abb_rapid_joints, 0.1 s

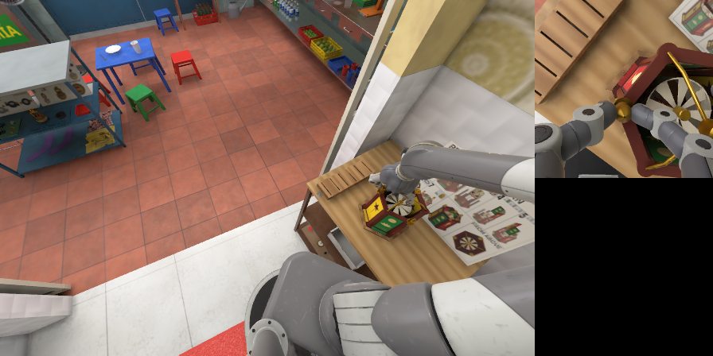R joints 63 42 65 128 114 -44 -24, 562 -67 212, 28 -5 -96, 1 -100 6, 12, tips 0 -19 175, 30 94 176, 0 16 177, -30 94 176. Torso joints 859. Base. Camera 23 184 926, 47 22 -86, 41 -91 -1
MoveAbsJ [62.6,42.1,65.1,127.8,114.4,-44.3,-23.6], vmax, fine, tool0;
g_MoveTo 12.3;
Set_thumb [0.0,-19.1,175.0];
Set_index [30.3,94.2,176.4];
Set_middle [0.0,16.5,177.1];
Set_ring [-30.3,94.4,176.2];
Set_torso [858.9];
Set_base [0.0,0.0,0.0];

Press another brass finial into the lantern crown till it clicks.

MoveAbsJ [62.5,42.0,65.0,127.8,114.2,-44.3,-23.4], vmax, fine, tool0;
g_MoveTo 0.0;
Set_thumb [0.0,1.2,166.1];
Set_index [30.3,94.1,176.4];
Set_middle [0.0,-13.2,162.2];
Set_ring [-30.3,94.3,176.3];
